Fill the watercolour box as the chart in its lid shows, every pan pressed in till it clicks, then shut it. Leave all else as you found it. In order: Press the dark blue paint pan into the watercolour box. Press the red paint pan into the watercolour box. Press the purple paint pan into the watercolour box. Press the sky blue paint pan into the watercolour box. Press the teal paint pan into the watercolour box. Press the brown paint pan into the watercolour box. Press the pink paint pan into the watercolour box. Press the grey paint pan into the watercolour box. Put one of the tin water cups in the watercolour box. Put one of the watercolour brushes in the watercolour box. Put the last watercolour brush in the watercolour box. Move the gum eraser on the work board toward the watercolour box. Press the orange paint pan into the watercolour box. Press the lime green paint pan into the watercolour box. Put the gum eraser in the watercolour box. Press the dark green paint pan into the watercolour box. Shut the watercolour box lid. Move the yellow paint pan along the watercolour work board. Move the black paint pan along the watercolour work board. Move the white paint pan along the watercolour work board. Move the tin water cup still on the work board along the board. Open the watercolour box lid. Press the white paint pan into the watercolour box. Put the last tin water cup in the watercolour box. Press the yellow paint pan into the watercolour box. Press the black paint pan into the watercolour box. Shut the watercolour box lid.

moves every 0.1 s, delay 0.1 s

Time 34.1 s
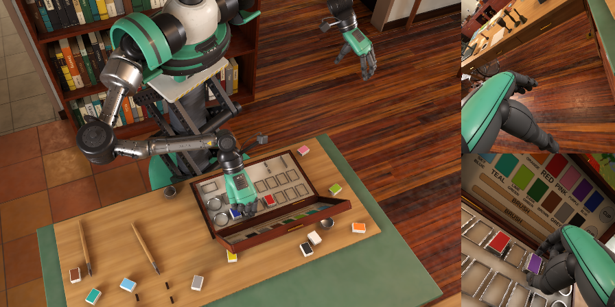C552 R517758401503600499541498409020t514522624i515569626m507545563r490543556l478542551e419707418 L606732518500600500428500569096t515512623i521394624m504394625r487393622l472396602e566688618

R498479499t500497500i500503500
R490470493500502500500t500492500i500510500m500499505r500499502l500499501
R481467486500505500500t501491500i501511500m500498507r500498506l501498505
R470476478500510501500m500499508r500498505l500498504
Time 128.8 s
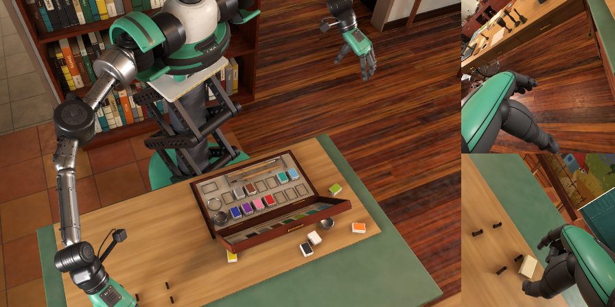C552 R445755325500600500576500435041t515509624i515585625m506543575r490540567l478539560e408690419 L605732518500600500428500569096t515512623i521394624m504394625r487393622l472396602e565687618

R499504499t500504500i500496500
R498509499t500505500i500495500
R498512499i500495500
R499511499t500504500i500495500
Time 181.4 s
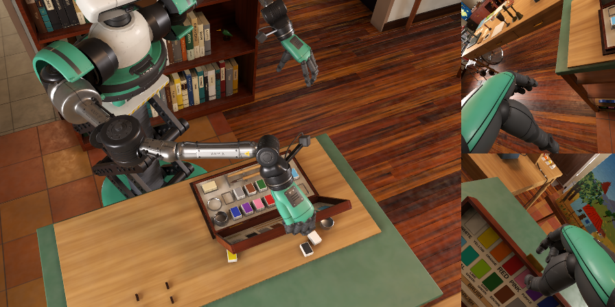C552 R544725369500600500565500424026t515518624i515575625m506543574r490540566l479539559e444686400 L556732509500600500418500558096t515512623i521394624m504394625r487393622l472396602e502686602

R497512506
R496505509
R495500511e493497494
R494493513m500500501
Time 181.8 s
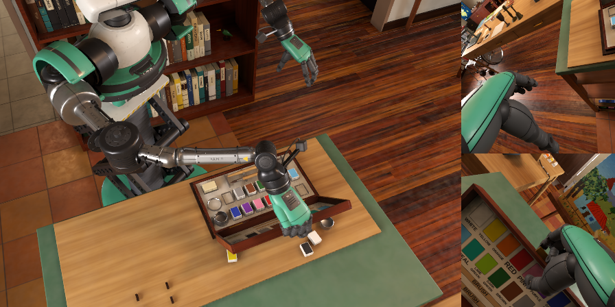C552 R543730372500600500565500424026t515518624i515575625m506543574r490540566l479539559e441687398 L556732509500600500418500558096t515512623i521394624m504394625r487393622l472396602e502686602

R493486516502500501500
R490478524504500502500i501499501
R487475533505500502500i501498501
R484477540505500502500
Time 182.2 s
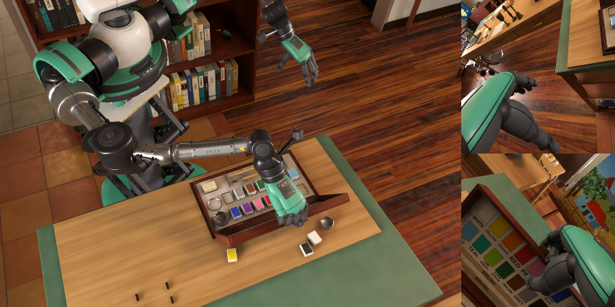C552 R539724380498600504564504424028t515518624i515578625m506543575r490540566l479539559e438684395 L557732509500600500418500558096t515512623i521394624m504394625r487393622l472396602e502686602

R482481543506500502500i501496500
R481488546504500502500e492492495
R480494547i500496499
R480501547498500500500
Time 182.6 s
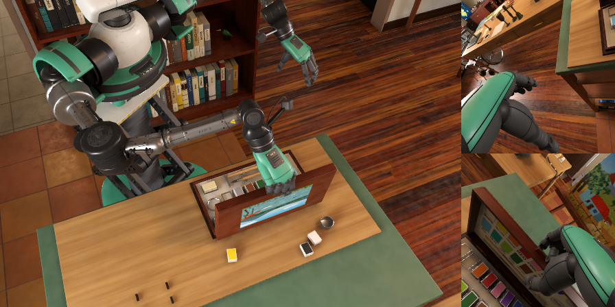C552 R532717399497600509564509424026t515518624i516576626m506543575r490540566l479539559e434681393 L556732509500600500418500558096t515512623i521394624m504394625r487393622l472396602e502687602

R481507545494500498500
R483515543490500497500
R484521541487500495500i500501500
R485527539485500494500e509502506
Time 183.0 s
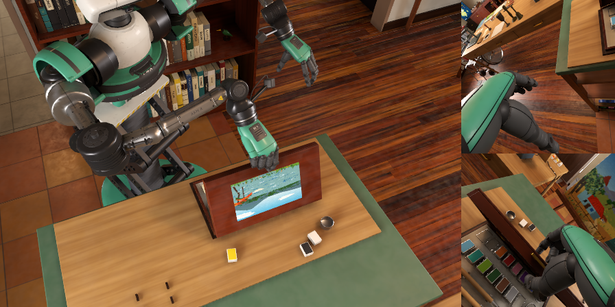C552 R524721417501600498564498423025t515518624i515574625m506543575r490540566l479539559e434682393 L556732509500600500418500558096t515512623i521394624m504394625r487393622l472396602e502687602

R485533537483500493500i500502500
R486538533482500493500
R488543530483500493500
R490543524484500494500
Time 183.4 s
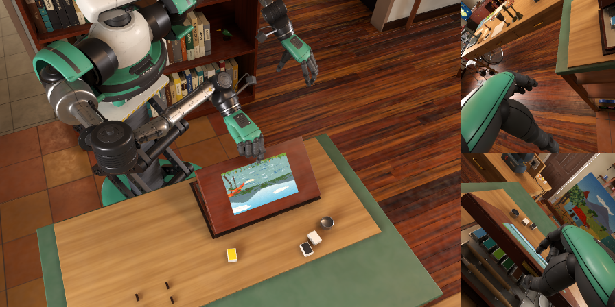C552 R518735431511596474562472427027t515518624i515575625m506543575r490540566l479539559e442687399 L556732509500600500418500558096t515512623i521394624m504394625r487393622l472396602e502686602

R492541519485500494500e523519523
R495534513488500495500e518515520
R497525508491500497500e513512515
R498515504494500498500
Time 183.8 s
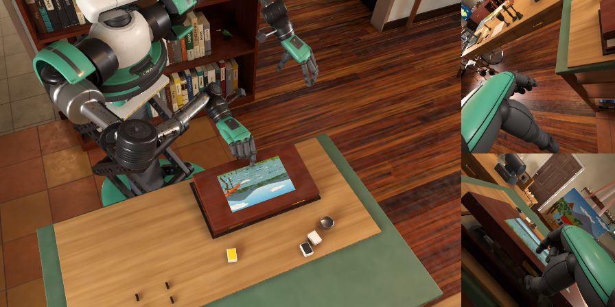C552 R516751437519588455559454434027t515517624i515576625m506543575r490540566l479539559e450694407 L557732509500600500418500558096t515512623i521394624m504394625r487393622l472396602e502686602

R499508502496500498500
R500503500t499502500
R499502500
R499502500499500500500
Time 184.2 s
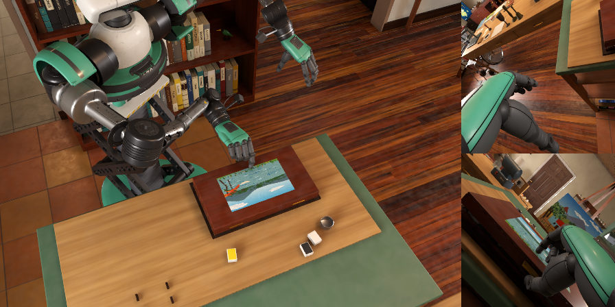C552 R515754438521585451558449437027t515517624i515576625m506543575r490540566l479539559e451695408 L556732509500600500418500558096t515512623i521394624m504394625r487393622l472396602e502687602

R500502500498500500500
R500502500498500499500
R499502500498500499500
R499502501498500499500
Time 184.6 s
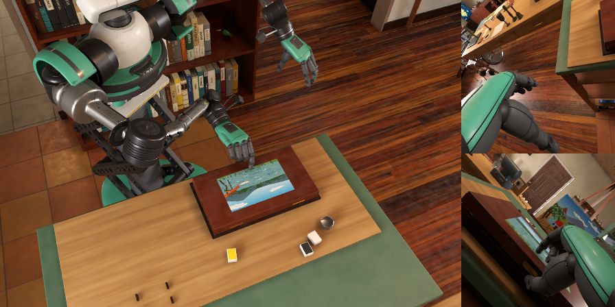C552 R515755438522583449558447438027t515517625i515576625m506543575r490540566l479539559e452696409 L556732509500600500418500558096t515512623i521394624m504394625r487393622l472396602e502687602

R500501501498500499500
R500501501497500499500
R499501502496500499500t500502499
R498501503496500499500
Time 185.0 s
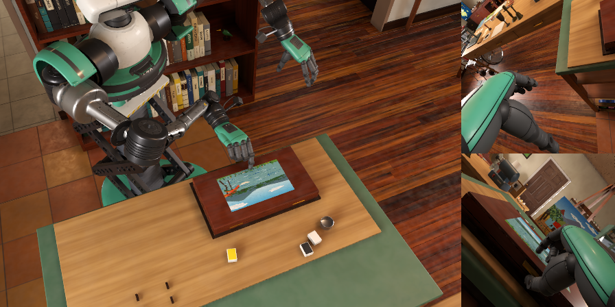C552 R515756438523581446557444440027t515518625i515576625m506543575r490540566l479539559e453697411 L556732509500600500418500558096t515512623i521394624m504394625r487393622l472396602e502687602

R498501504
R498500506
R497499508501500500500t500499500
R495496510504500501500t500498501
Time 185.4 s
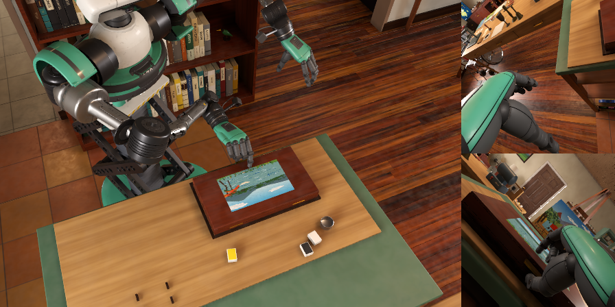C552 R514756440523579444556442441025t515520624i515576625m506543575r490540566l479539559e454698413 L556732509500600500418500558096t515512623i521394624m504394625r487393622l472396602e502687602

R495494511506500502500
R497495507504500502500
hold
hold
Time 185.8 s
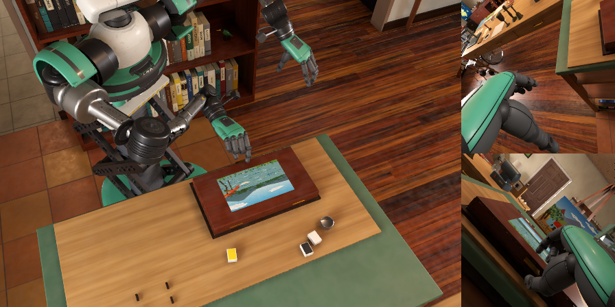C552 R513755444522583448558447438027t515518625i515576625m506543575r490540566l479539559e454698412 L556732509500600500418500558096t515512623i521394624m504394625r487393622l472396602e502687602

hold
R500491500t500494500i500506500e501488500
R499482498e501479498
R499477487503502501500e494478489
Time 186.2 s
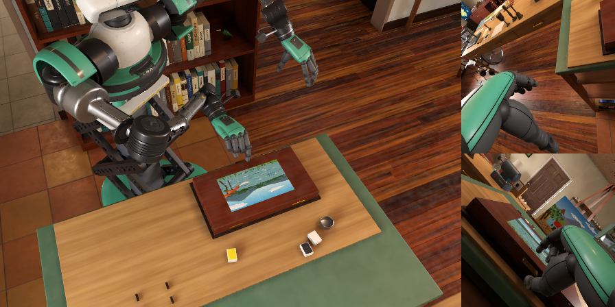C552 R513751443522583448558446438033t515514625i515580625m506543575r490540566l479539559e454693412 L557732509500600500418500558096t515512623i521394624m504394625r487393622l472396602e502686602

R498479474505505501500
R498485463508508501500
R496493457511510502500
R496497451512511502500e470497471
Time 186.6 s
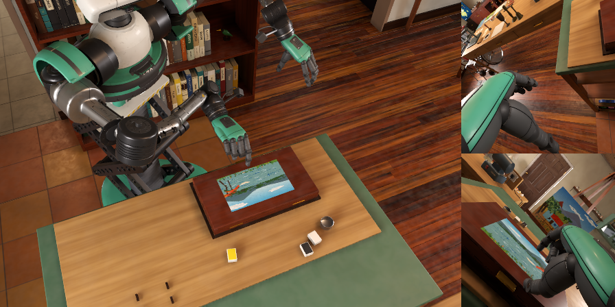C552 R512745430515589456552455427035t515512625i515581625m506543575r490540566l479539559e445689401 L556732509500600500418500558096t515512623i521394624m504394625r487393622l472396602e502687602

R496499448511511501500e467495472
R496499446511510501500e467496475
R495499446511510501500e467498478
R495499446511510501500e468499481
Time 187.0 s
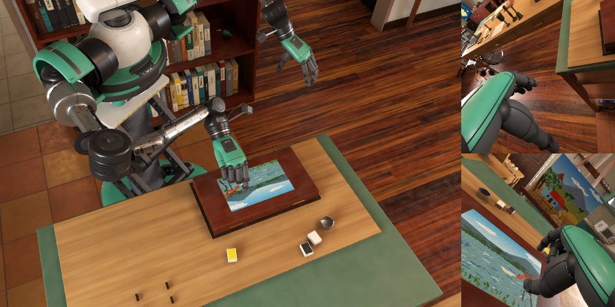C552 R510745408507595470541470414035t515512625i515581625m506543575r490540566l479539559e432688391 L556732509500600500418500558096t515512623i521394624m504394625r487393622l472396602e502687602

R495499446510510501500e471499485
R495500446510510501500e475500488
R495499447511510501500e477500490
R496499450511510501500e483500493
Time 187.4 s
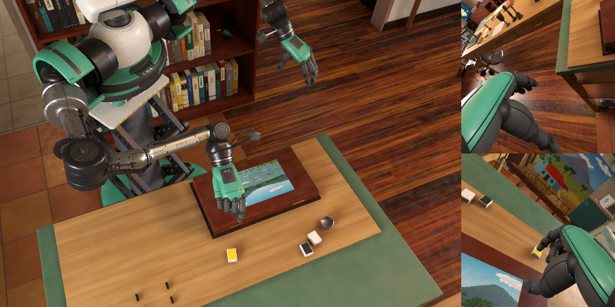C552 R508745386502599485528485405035t515512625i515581625m506543575r490540566l479539559e421688385 L556732509500600500418500558096t515512623i521394624m504394625r487393622l472396602e502686602

R496502455511510501500e489501496
R496510460509509501500e493504498
R496517464507507500500
R497521477
